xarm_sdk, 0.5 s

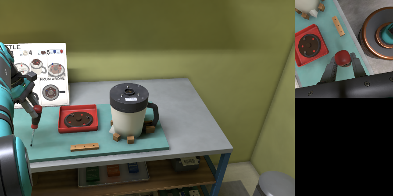R 469 -172 194, -26 -35 -90, -80 60 -1, 32. Base. Camera -412 10 811, 67 -51 -54, -57 -82 7
arm.set_servo_cartesian([469.1, -172.4, 194.1, -179.7, -25.6, -127.2])
arm.set_gripper_position(250)
base.move(0.0, 0.0, 0.0)

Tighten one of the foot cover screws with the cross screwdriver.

arm.set_servo_cartesian([469.3, -172.2, 189.0, -179.7, -25.5, -127.3])
arm.set_gripper_position(235)
base.move(0.0, -0.1, 0.0)
